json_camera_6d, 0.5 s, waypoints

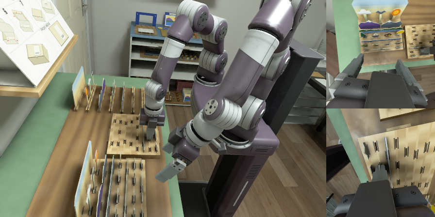R -55 111 912, -13 80 58, -99 -5 -15, 2. L 6 148 610, -56 62 55, 17 -55 81, 94. Base. Camera 675, 13 -81 -58
{"right": {"position": [-0.055, 0.111, 0.912], "rotation": [0.087, 0.596, -0.798, -0.987, -0.055, -0.148], "gripper": 0.002}, "left": {"position": [0.006, 0.148, 0.610], "rotation": [-0.811, -0.549, -0.201, 0.174, -0.555, 0.814], "gripper": 0.094}, "base": [0.000, 0.000, 0.000]}

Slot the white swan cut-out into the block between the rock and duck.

{"right": {"position": [-0.055, 0.112, 0.912], "rotation": [0.087, 0.597, -0.798, -0.988, -0.053, -0.148], "gripper": 0.016}, "left": {"position": [0.006, 0.148, 0.610], "rotation": [-0.811, -0.550, -0.201, 0.173, -0.554, 0.814], "gripper": 0.094}, "base": [0.000, 0.000, 0.000]}
